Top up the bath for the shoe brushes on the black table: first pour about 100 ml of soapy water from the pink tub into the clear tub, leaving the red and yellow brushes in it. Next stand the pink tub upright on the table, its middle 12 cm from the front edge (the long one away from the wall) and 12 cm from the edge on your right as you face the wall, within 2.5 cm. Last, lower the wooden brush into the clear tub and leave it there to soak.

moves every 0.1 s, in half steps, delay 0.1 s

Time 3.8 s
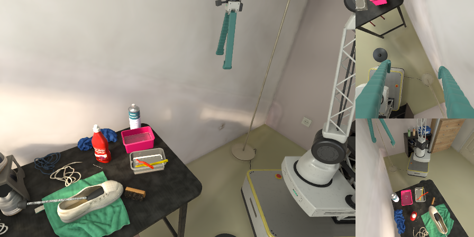C537 R571622557500600500496500600190e676521482

hold
R496500495500502500500
R490504489500504500500
R479508477500508500500
R466512464500514500500
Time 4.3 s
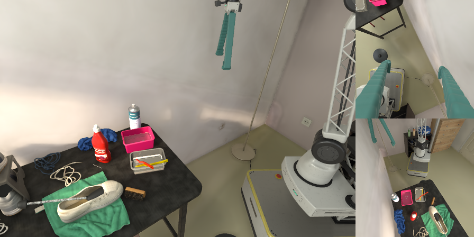C537 R569623554500600500500500600190e675521482

R452518448500522500500
R439524435500526500500
R431528425499530502500
R428530423499530502500
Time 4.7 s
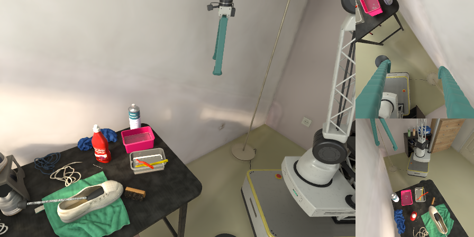C537 R557628542501600501518499598190e669522480

R428528423498530503500
R426528422496532502500
R429528422496532502500
R426530422496532502500
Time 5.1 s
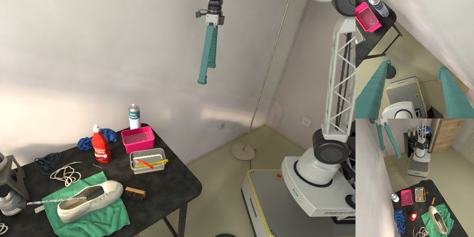C537 R541634525502600501540498592190e660524478

R428526423498530503500
R425530424498530503500
R426530422498532503500
R428528423495532504500
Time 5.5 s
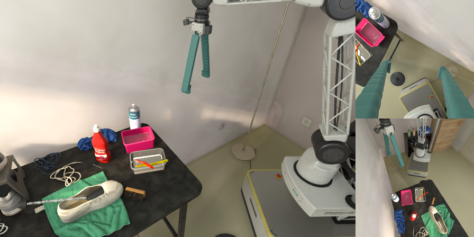C537 R526640509502600502560498580190e649527475

R428528423495530504500
R428528423498530503500
R426530422498530503500
R426528422498530503500
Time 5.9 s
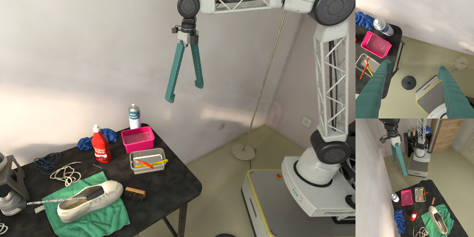C537 R511646493501600502577498564190e637532471

R425532428496530502500
R423538432496528502500
R421542438498524503500
R419544441498520503500
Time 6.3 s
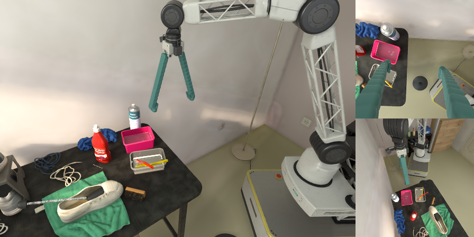C537 R495653478501600501588499547190e622539466

R416550449498518503500
R415556458498516503500
R417558463498512503500
R417558471499508502500
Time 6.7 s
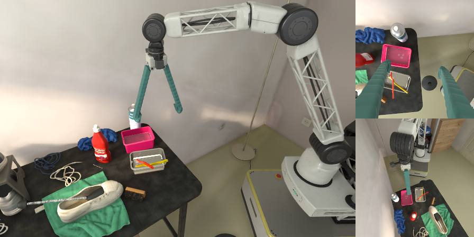C537 R477665469501600501593499537190e604550463

R424554478499504502500
R436548485498502503500
R455534493
R472522496
